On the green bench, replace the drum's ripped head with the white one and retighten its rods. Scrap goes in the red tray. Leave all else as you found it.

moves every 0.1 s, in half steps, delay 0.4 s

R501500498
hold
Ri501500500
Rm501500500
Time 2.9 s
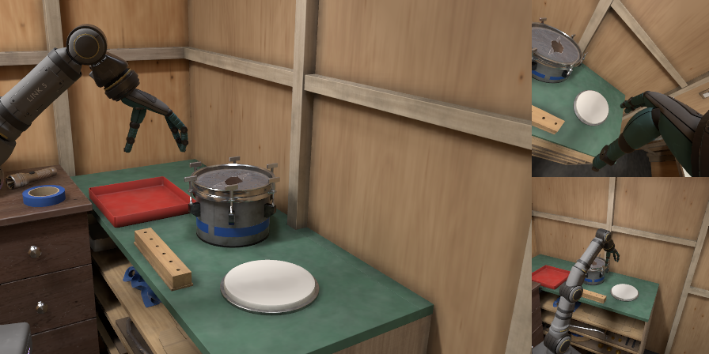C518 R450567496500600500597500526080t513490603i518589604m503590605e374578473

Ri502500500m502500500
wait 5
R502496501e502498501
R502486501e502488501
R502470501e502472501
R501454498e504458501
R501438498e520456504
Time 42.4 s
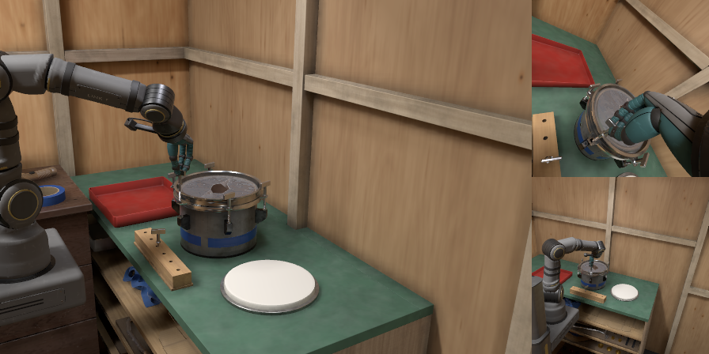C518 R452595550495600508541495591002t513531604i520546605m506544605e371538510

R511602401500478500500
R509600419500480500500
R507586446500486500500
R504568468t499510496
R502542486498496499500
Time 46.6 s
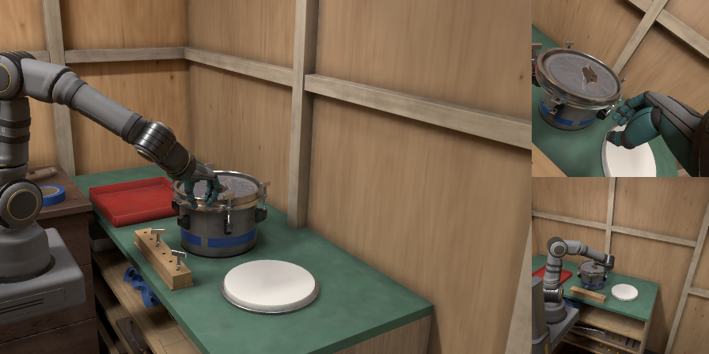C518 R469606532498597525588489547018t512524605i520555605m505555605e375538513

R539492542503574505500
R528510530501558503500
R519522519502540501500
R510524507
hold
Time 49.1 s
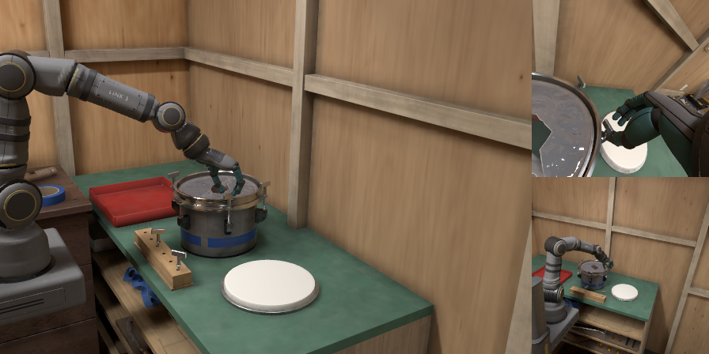C518 R481607544512596524596495473018t512524605i520555605m505555605e378538519

R509498499501422498500
R511496499503416499500
R512496502503412497500
R512496502503412497500
R511496506503414497500t499504499i500499500
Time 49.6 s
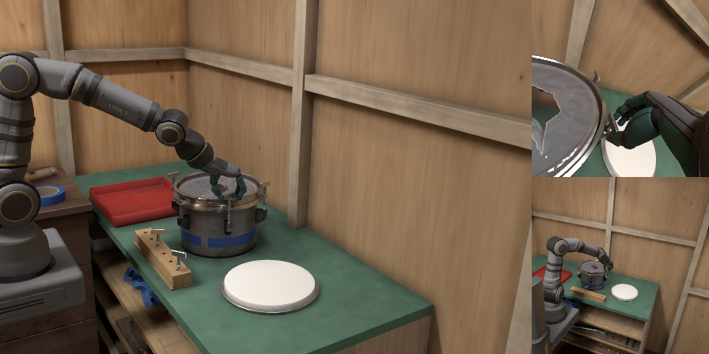C518 R481610544501597525599496510019t513523605i520555605m505555605e382539520

R508498507503418499500
R504498508502438501500t500504499i501499500
R500500506500462500500
Rt501500500i502502501
Rt500499500i502503501
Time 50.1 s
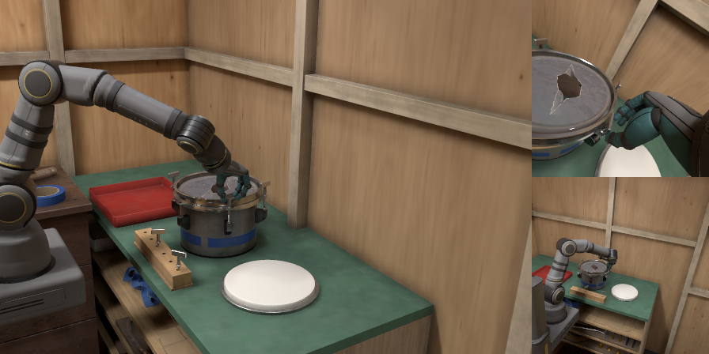C518 R483609543488597523578495563019t512523605i519554605m505555605e396544522

Ri503504501
hold
R497496503t500497500i503509501m500503500
R503486499i502510502
R506476494500500500500i502512502
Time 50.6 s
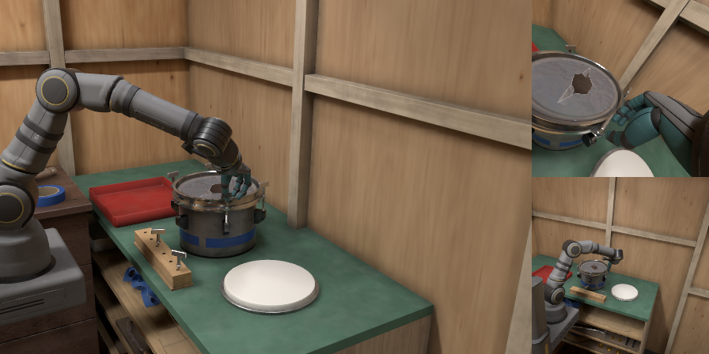C518 R484609543485597521566494575017t513524604i519552605m505555605e400546522

R506466494i501509501
R504466493i499500499
R501474496i498496499
hold
Ri499497500
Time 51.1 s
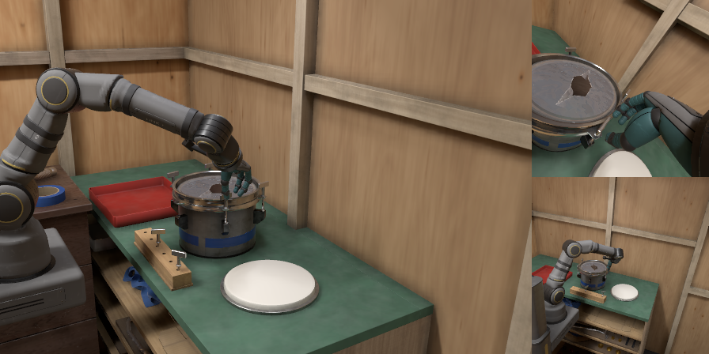C518 R484606542485597521566494575026t513521604i522563606m505558605e401546522

R500498500
hold
hold
hold
hold
R501500503
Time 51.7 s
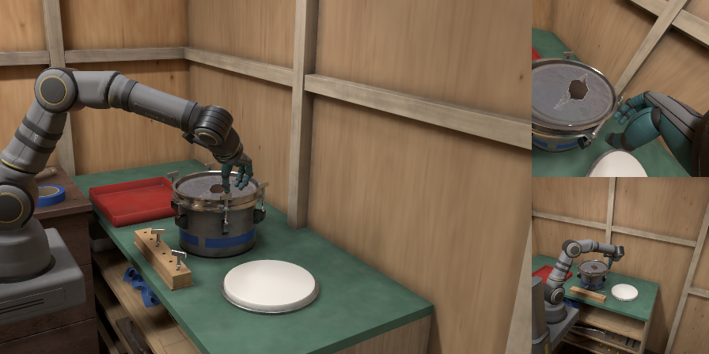C518 R484603542485597521566494575024t513521604i520558605m505558605e400546521

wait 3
R498490499500512500500i500498500m500499500
R496482501500528500500t500503500m500498500
R493470502500550500500t502516496i499492498m500492498
R489464503500566500500t500501500i500499500m500499500
R486466504500580500500t501512496i500493498m500494497
R482474503499590502500t499494502i501502501m500502501
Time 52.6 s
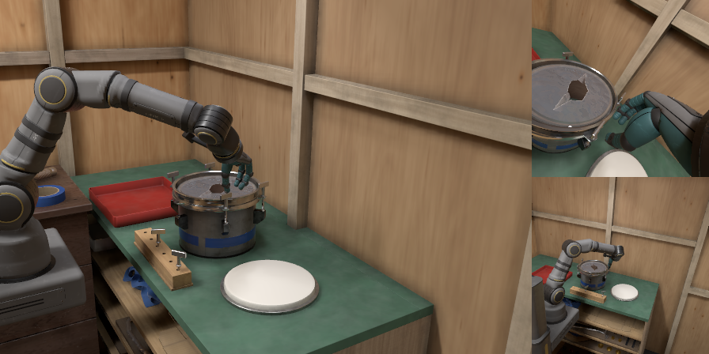C518 R484602542486597522570494571022t513522604i520556605m505557605e398545521

R482488505500594500500
R483498507500594500500
R485510508501588498500
R489518509501580498500i500501500
R494526506501564496500
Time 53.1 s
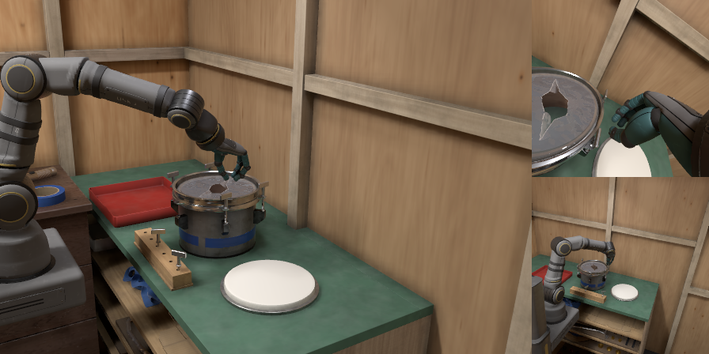C518 R481597543497597526597496525014t513527604i520553605m505554605e381539519

R497534503501544498500
R499528502501524498500
hold
hold
hold
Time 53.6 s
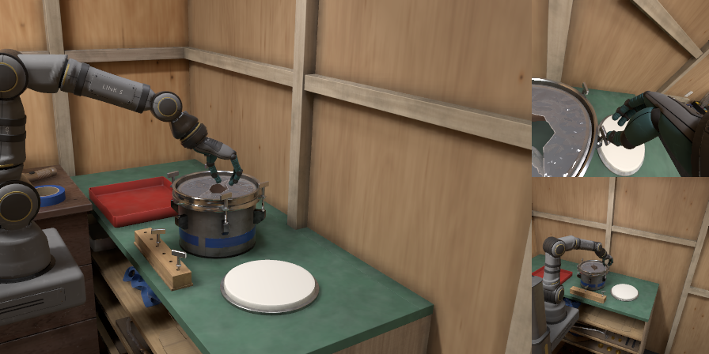C518 R479600544511596524597495475018t512524605i520555605m505555605e375538517

hold
R501512498
R501524496
R501534496
R501536496500498500500
R503528497499480502500
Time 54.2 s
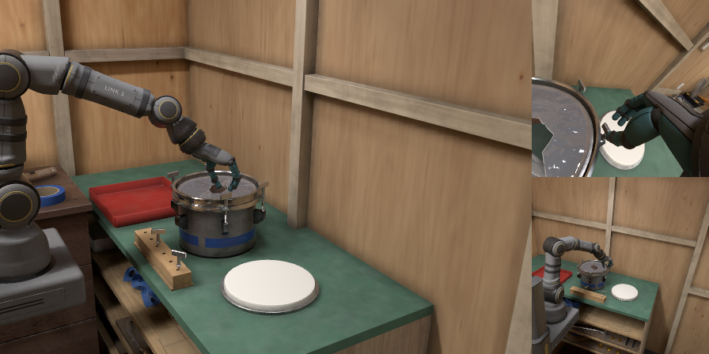C518 R479603544513596523595495470018t512524605i520555605m505555605e375538517

R503516497499460502500
R506506496500442500500
R508500494501434498500
R508498496501428498500
R509498499501420498500
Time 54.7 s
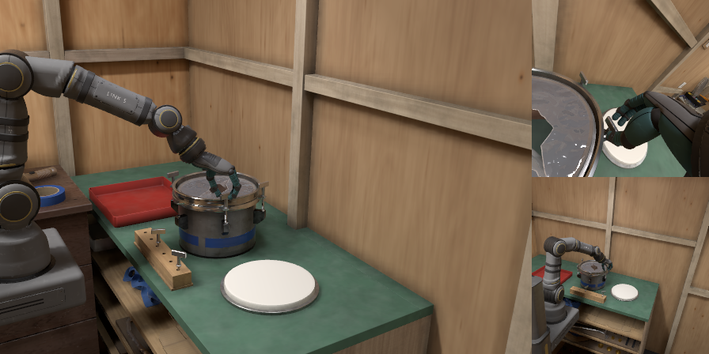C518 R479609544511597524597495475018t512524605i520555605m505555605e377538518

R511496499503414499500
R513496500503412499500
R512496502503414499500t496503499i500498500
R511498506503416499500t497505499
R506498506503434499500
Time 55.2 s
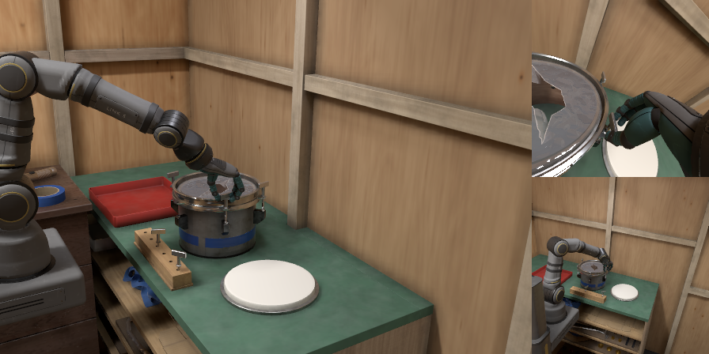C518 R479610543498597526598496521021t515522605i520556605m505555605e383540519

R500500506503458499500
R496500505500480500500t501500500i502500500
R494500504500492500500i502501500
Ri502501500
R496498507i502502500
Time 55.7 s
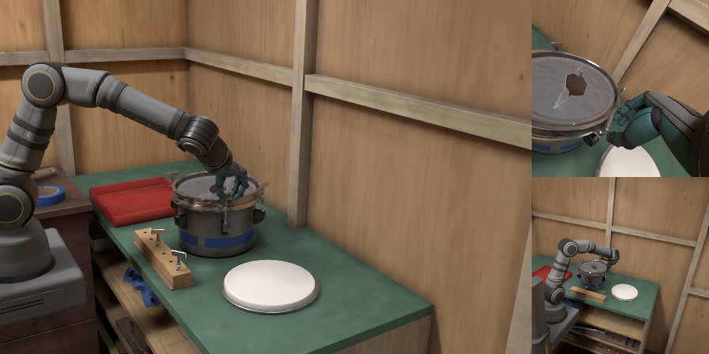C518 R482609542486596522573495568017t511524604i519553605m505555605e397544520

Ri502503500
R498496506t500497500i502507501m500503500
R502488501i502509501
R506478496500502500500i502510501
R507468492i501506501
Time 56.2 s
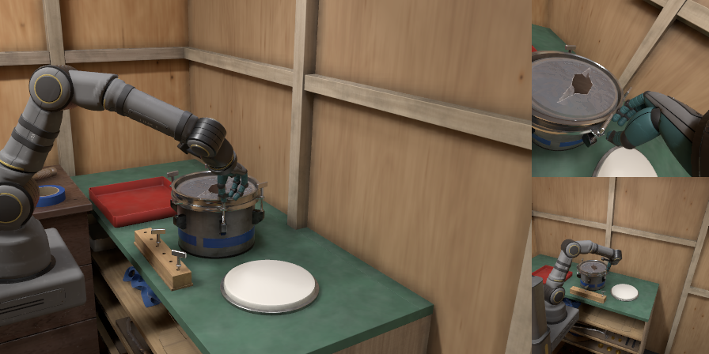C518 R482609542485596522569494572017t512524604i520552604m505555605e398545520

R504464493i499500500
R501472496i499497500
Ri499497500
hold
hold
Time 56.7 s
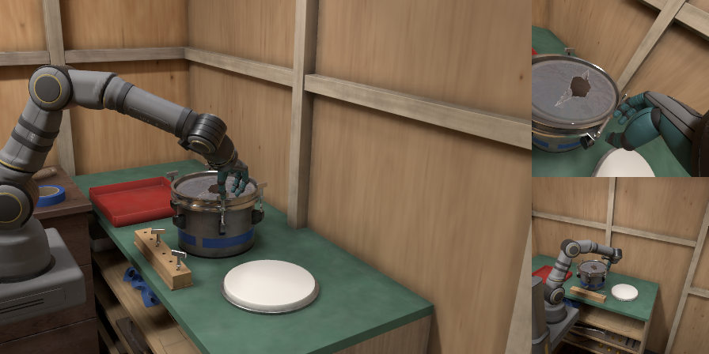C518 R482606542485596522569494572025t512521604i522561606m505558605e398545520

R502498501i500499500
R500490500500512500500t501503499i499498499m500498499
R498482499500526500500t502516496i499492498m500493498
R493472502500548500500t501502500i500499500m500499500
R489466503500564500500t501513496i499493498m500494498
R486468504500578500500t499494502i500501501m500501501
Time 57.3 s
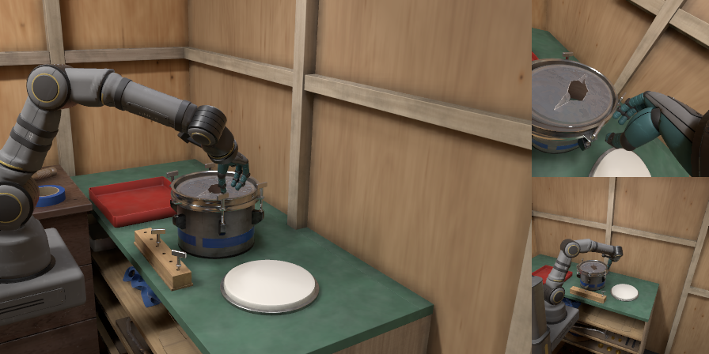C518 R482603542485596522570494571024t512521604i520558605m505558605e397544520

R482474503499586502500t500504499i500498500m500497500
R482486505500590500500t499492502i501503501m500503501
R484498505500590500500m500502501
R485510508501586498500
R489518509501578498500
